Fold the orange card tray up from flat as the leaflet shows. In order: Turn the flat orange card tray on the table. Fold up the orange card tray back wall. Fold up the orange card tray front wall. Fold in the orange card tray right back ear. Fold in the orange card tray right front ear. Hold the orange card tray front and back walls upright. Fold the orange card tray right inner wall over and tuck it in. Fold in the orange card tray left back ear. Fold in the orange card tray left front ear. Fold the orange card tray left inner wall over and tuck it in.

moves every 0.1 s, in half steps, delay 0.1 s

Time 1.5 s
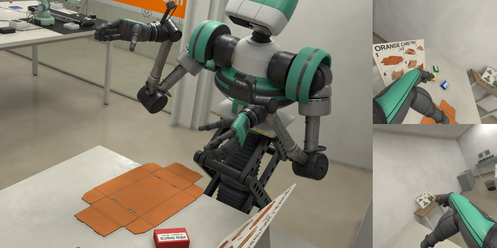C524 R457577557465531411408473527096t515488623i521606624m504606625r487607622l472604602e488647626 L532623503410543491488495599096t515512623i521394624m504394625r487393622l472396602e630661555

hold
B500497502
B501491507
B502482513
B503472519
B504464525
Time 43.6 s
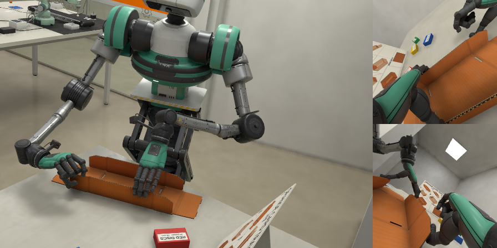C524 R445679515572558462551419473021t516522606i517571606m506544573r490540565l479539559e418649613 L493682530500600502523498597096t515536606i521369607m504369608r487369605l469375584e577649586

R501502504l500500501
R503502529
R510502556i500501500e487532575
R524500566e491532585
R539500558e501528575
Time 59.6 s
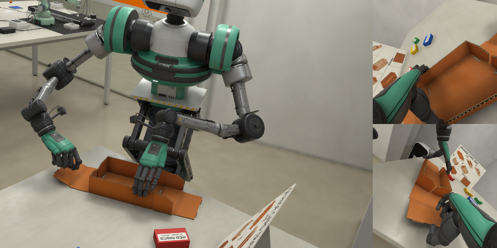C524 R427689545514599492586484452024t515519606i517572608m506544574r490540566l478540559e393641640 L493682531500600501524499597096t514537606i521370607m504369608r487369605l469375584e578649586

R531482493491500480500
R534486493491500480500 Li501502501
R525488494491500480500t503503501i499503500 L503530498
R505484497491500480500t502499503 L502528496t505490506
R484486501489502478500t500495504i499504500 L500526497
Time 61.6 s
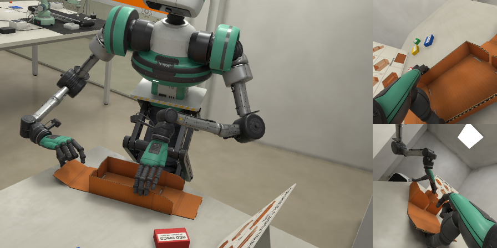C524 R434685548558575468566434464043t515507618i515586619m506544574r490540566l478540559e404651648 L494681531500600500524501597096t515536607i521370607m504369608r487369605l470375584e578649587

R536486492505500507500 L500516497
R528480495505500511500
R522470497508500514500t501501500
R517462496506500513500t501502500
R512458496 Lt502492506
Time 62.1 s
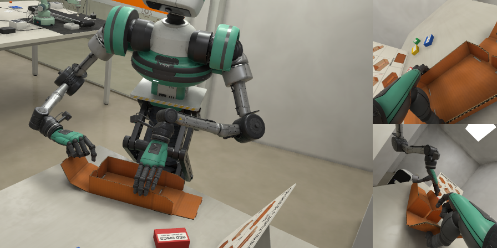C524 R442679546550582472572443461043t514506618i515586619m506544574r490540566l478540559e401649649 L494681531500600500524500597096t515536606i521371606m504369608r487369605l470375584e578649587

R513450494498500494500t502502500 L502518496
R517444486492500481500 L502522496i501500501
R522448479486500473500t501502499 L500528497
R527460476483500468500 L500532497t502492505
R529474472483500468500t499503500i500498500r500500499 L503532498
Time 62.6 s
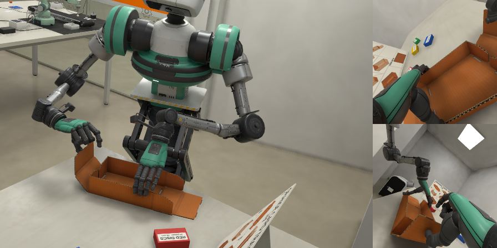C524 R447665544560573467564431465042t516508618i515586619m506544574r490540566l478540559e402650647 L493681530499600500524500597096t515536606i521369606m504369608r487369605l470375584e578649587

R531486468484502470500t500506501i501494500m500500498r500500498l501500499 L503532498i500502502
R530496467486502473500t500506500i501493499m500500497r500500497l501500498
R524506471488500479500t500506500i501494499m500500497
R516512477492500486500t499505499i500496499m500500497r500501497l500500498
R510514483496500491500t499504499i500497499l500500498 Lt503491506i500503502
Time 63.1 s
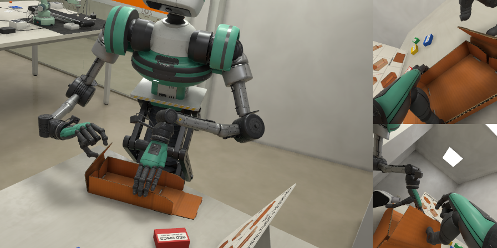C524 R455662536575551458545414476031t516515618i516578618m506544572r490540564l479540558e414657642 L493682530500600501524499597096t515537606i521369607m504369608r487369605l470376584e578649586

R505514487t500503499i500497499m500500498r500501498
R500514490499500498500t500503499i500497499m500500498
R498512494499500498500t500502499i500497499r500500499l500500499 Lt503491507i500503502
Rt500502500i501497499e497500500
Rt500502500i501497499 Lt504491507
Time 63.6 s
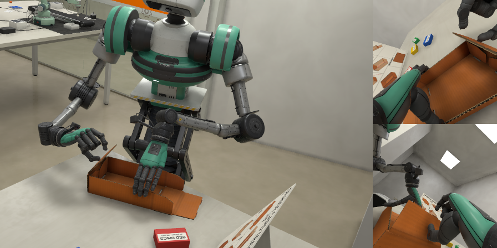C524 R456664535577547457541412478022t516521616i516574616m506544568r490541561l478540556e418658639 L493682530500600501524499597096t515537606i521370607m504369608r487369605l470376584e578649586

Rt500494495i501502491m500500506r500500502l500500502
Rt500494489i500504492
Rt499492490
R499502496t498495494r500500502l500500502
Rt499495497r500500502 Lt503491506
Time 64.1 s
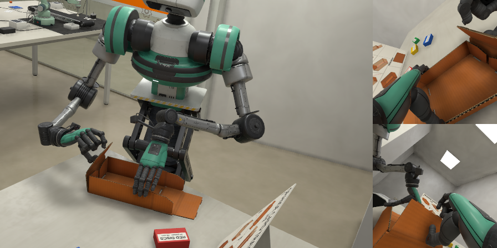C524 R456664535577547457542412478028t516517606i516576608m506544574r490541563l478540557e417658639 L493682530500600501524499597096t515536606i521370607m504369608r487369605l470376584e578649586

R501504494t499495497i499502500r500500502
R507510493r500500502l501500501
R511516492501500502500t500495497
R516520491506500508500t501495497r500499501
R518522490511500516500t501499499
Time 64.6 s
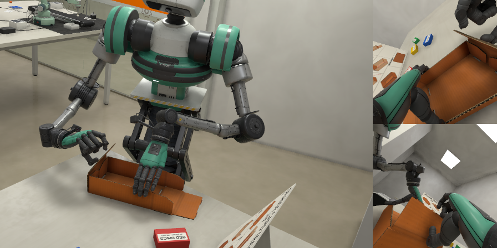C524 R458666534577549458543413477030t514516607i516578608m506544574r490541566l479540559e418658638 L493682530500600501524499597096t515537606i521370607m504369608r487369605l470376584e578649586

R516520491516500526500t502504499i501496499m500500499r500500499
R516522491517500532500t502509498i501491497m500500497r500500497l500500498
R514522492519500533500t503516496i503483494
R513524494519500531500t503517496i503485494m500500497r500500497l501500497
R513524494519500531500t503518495i502486495m500500497r500500497
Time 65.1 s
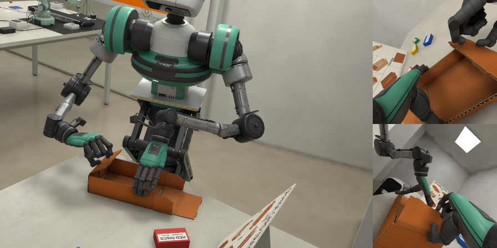C524 R460671533560573467564431465013t515526604i518565604m506544572r490540564l479540557e411654637 L493682530500600501524499597096t514537606i521370607m504369608r487369605l470376584e578649586

R514524495517500527500t502494502i498508505m500499500r500500499l501500500
R514518495508500514500t502489504i498511506m500500502r500500502l500500502e486488490 Lt504490507
R511516495502500503500t502485505i498512505r500500502
Rt503487505i499506502m500500503r500500502 Lt504490507
Rt503487504r500500502l500500502
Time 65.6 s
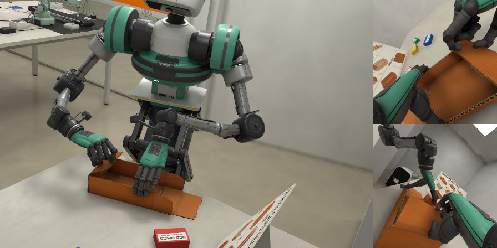C524 R461673533547584473574446460014t515528604i517570607m506544572r490540564l479540558e404650633 L494682530499600501524499597096t515537606i522370607m504369608r487369605l470376584e578649586

Rt503487504i500501501
Rt503485504i500501500
R500520500499500496500t503485503 L502526499487498502500i499502501
R498518501500500493500t503484503 L502516499476498504500
R497518500500500493500 L503514500473498504500
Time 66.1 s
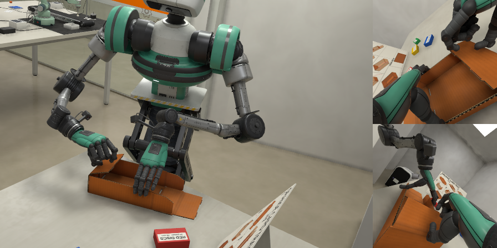C524 R461672532547584473574445460020t517523607i517572608m507543574r490540566l479540560e404650633 L494681530499600498524502597096t515537606i521371608m504369608r487369605l470376584e578649587

R498518501498500494500t504487501 L503514505476500504500
R498518501t503488500 L503508508e519500513
L503498508496498501500i500500499e511498502
L498478501508502497500i500499499
Rt503490499 L490454497518512497500t502496503i500498499
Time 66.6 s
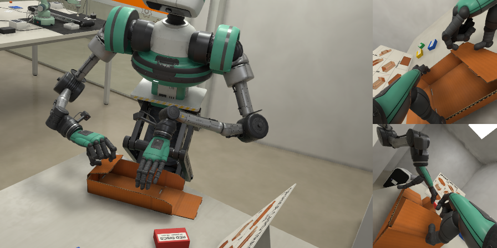C524 R460672532549583472572444461024t518519608i517573608m507543574r490540566l479540560e404650634 L494678532498600491524509597096t517530610i521372608m504369608r487369605l470376584e581649589

Rt503492499 L482442513519522499500t500500501
L474442536514528502500t498506496
R502520503 L466450553509532506500t497508494
Rt503492499 L461458559509534506500
L457476557506536505500
